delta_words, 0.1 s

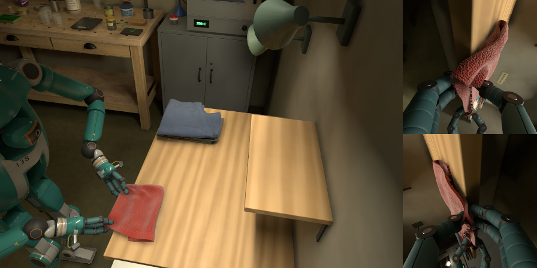R -313 976 594, 86 39 33, -44 90 8, 2, tips 0 -10 144, 12 9 145, -12 11 145. L -281 975 733, 68 39 -62, 43 -90 -10, 7, tips 0 12 145, 12 -13 146, -12 -13 147. Base. Camera 1783, 2 66 75, 100 -3 0

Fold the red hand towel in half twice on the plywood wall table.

R right 0 close 2t500525485i500481490m500480490 L right 2 away 4 close 1t500499500i500500500m500501499
